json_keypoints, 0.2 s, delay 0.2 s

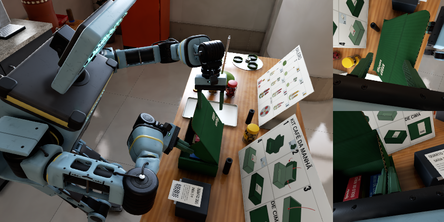R 528 -12 125, 91 -14 -39, -16 -99 -4, 2. L 584 104 263, 13 -27 -95, -98 9 -16, 68. Base. Camera 518 -577 856, -11 72 -68, 99 16 1
{"right": {"points": [419.0, 4.0, 171.6, 530.2, -1.7, 125.4, 526.6, -23.0, 124.6]}, "left": {"points": [568.8, 136.9, 377.1, 541.2, 108.1, 255.8, 627.4, 100.1, 269.7]}, "base": [0.0, 0.0, 0.000]}

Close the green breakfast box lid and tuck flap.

{"right": {"points": [419.4, 3.9, 171.3, 530.3, -2.8, 124.9, 527.0, -22.5, 124.1]}, "left": {"points": [555.7, 135.3, 333.2, 521.3, 107.5, 213.3, 608.0, 98.9, 222.5]}, "base": [-0.1, 0.2, 0.000]}
